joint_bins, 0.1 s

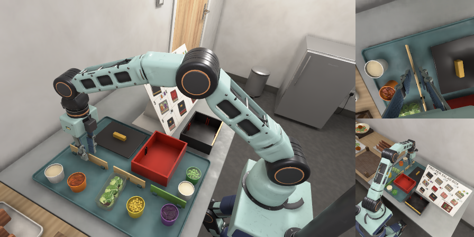R joints -14 48 -3 66 3 67 12, 635 137 52, -1 0 -100, -2 -100 0, 26. Torso joints 302. Base. Camera 207 493 663, 24 -73 -64, -91 -40 12

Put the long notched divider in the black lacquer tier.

128 129 128 128 128 127 128 49 128 128 128 128
